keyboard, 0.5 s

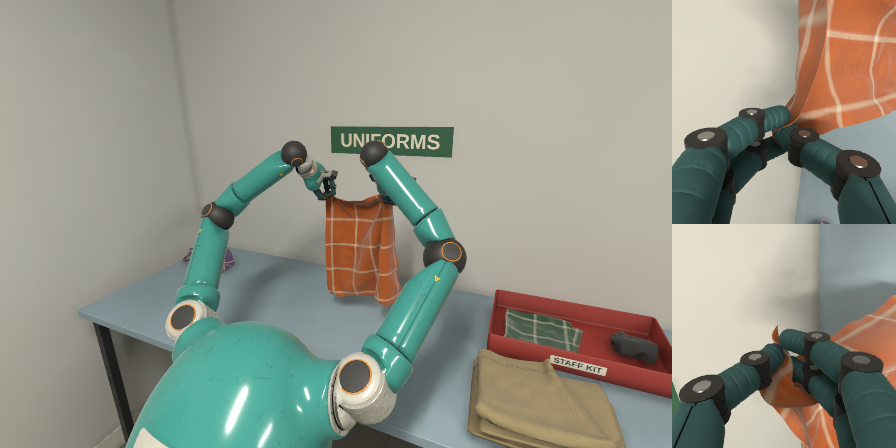R 175 278 1077, 36 63 69, -30 77 -56, 0, tips 0 -7 147, 12 5 148, -12 4 148. L -29 287 1183, 39 65 66, -27 76 -59, 0, tips 0 0 144, 12 -4 147, -12 -2 147. Base. Camera 735, -1 32 95, 100 3 0

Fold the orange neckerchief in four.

R> a1 f4 k1 L> a2 r2 s2 i1 j2
